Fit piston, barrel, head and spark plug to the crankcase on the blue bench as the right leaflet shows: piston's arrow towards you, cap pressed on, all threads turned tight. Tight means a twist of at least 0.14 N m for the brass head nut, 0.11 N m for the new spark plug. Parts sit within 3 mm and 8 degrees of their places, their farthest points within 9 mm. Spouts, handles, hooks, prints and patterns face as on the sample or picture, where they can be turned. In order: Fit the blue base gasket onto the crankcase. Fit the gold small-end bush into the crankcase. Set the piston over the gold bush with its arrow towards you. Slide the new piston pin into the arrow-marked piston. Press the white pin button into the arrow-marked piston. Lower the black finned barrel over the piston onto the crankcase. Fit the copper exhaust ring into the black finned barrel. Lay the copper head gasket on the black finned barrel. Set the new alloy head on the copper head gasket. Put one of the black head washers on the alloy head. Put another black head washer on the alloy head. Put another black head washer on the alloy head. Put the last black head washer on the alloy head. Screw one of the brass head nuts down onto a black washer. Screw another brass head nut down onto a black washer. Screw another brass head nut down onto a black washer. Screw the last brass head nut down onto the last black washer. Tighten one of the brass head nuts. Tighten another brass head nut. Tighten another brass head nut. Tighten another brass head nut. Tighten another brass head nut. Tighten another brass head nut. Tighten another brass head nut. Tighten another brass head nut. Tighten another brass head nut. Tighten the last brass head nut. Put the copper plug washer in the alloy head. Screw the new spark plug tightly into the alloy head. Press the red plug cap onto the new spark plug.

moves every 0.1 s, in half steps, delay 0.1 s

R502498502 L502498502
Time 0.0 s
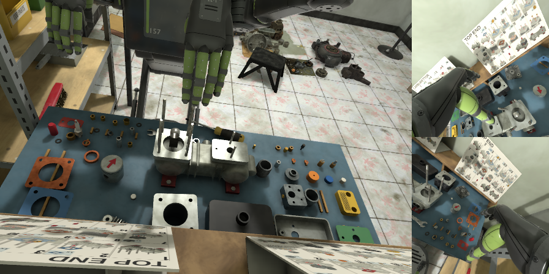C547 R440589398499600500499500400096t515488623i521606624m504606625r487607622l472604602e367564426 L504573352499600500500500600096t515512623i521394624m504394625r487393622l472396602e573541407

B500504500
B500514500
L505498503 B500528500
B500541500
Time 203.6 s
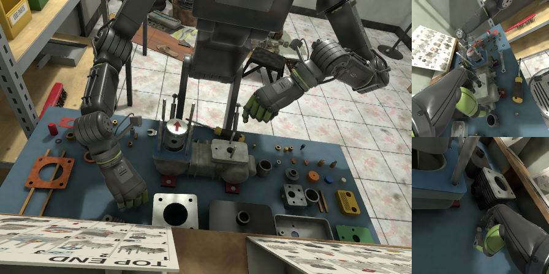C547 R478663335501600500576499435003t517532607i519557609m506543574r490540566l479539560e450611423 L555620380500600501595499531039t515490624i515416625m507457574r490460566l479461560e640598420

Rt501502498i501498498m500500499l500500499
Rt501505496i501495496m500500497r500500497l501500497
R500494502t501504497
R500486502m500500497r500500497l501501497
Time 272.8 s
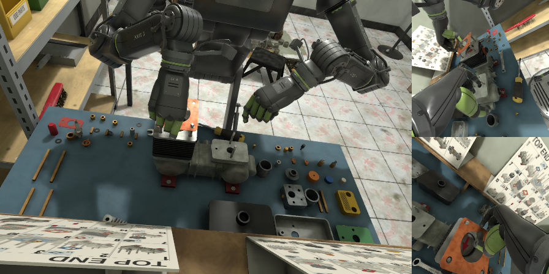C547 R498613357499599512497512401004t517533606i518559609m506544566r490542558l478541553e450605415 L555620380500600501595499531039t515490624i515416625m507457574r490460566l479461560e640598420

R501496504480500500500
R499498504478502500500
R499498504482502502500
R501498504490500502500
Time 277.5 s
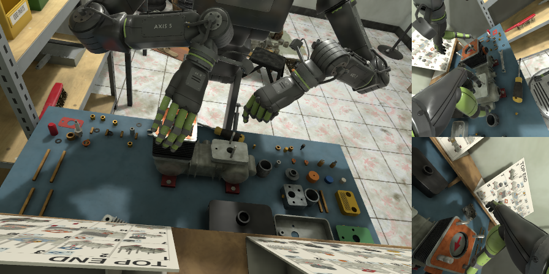C547 R498609357463593497496496400096t514465608i521630607m504628609r487628606l468621589e446586402 L556620380500600501595499531039t515490624i515416625m507457574r490460566l479461560e640598420

R498494500500494500500t500506507i500488510m500489510r500490509l503495505
R496488499500484500500t500513510m500488510l502490510
R493478495498472502500t500513508i500487509m500487509r500488509l501494506
R490470490497462505500t500509505i500494504m500494504l500495504
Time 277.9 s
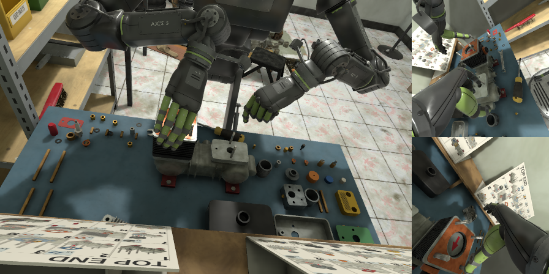C547 R498608356463593494505496400096t515473615i521619616m504620618r488620614l472614595e444586403 L556620380500600501595500531039t515490624i515416625m507457574r490460566l479461560e640598420

R489464486497452507500t500505502i500496503m500496502r500496503
R487460484499446506500t500503501m500498501l500499501
R484460481499444506500t500506503i500493503m500495502
R479462474497444507500t500494496i500499500m500500501r500499500
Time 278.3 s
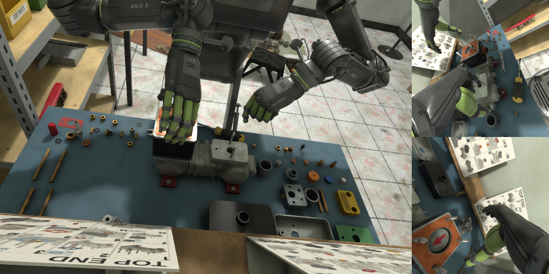C547 R495600352463590479541495409096t515481619i521614620m504614621r488615617l472610598e435579407 L556620380500600501595500531039t515490624i515416625m507457574r490460566l479461560e640598420

R470470459497446507500t500498499m500501500
R460480441499454504500t500514503i500493502m500496500
R457508435498462502500t500499500i500501500m500501500
R460546441498468502500t500504501i500499500m500499500
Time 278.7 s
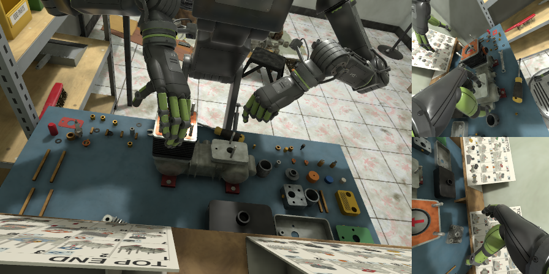C547 R488596339471588464574497433096t515486621i521609621m504611622r488614617l472612597e424573414 L555620380500600501595499531039t515490624i515416625m507457574r490460566l479461560e640598420

R469578455499474504500t500516504i500492503m500495501
R482598473498480502500t500497499i500503499m500501499
R489604484498482502500e501528514
R491606487498482502500
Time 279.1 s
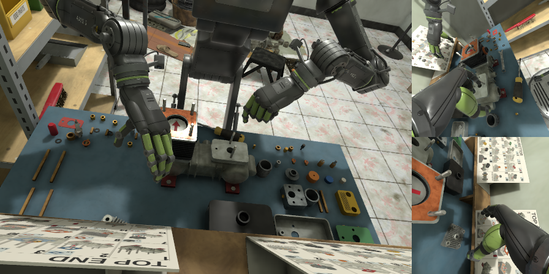C547 R483613331475588459584498445096t515488622i521609622m504611621r488614617l472612597e423577417 L555620380500600501595499531039t515490624i515416625m507457574r490460566l479461560e640598420

R489604488498482502500m500502500
R492606489498482502500
R491600485498484502500
R490592482498488500500
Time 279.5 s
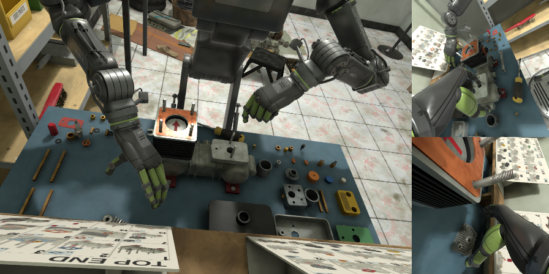C547 R481639326480587455591499458096t515480619i521613620m504614621r488614617l472612597e426585418 L555620380500600501595499531039t515490624i515416625m507457574r490460566l479461560e640598420

R490578480498492500500
R489560478
R490536482
R496512491
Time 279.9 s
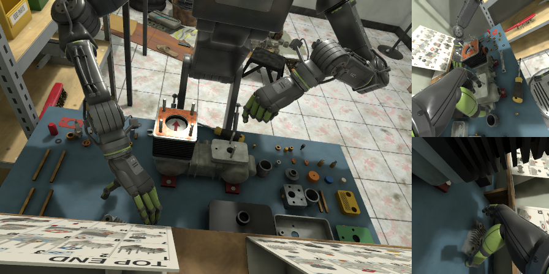C547 R479653321482587454592499462096t515480619i521613620m504614621r488614617l472612597e432590415 L555620380500600501595499531039t515490624i515416625m507457574r490460566l479461560e640598420

hold
hold
hold
R496506493
R493514483
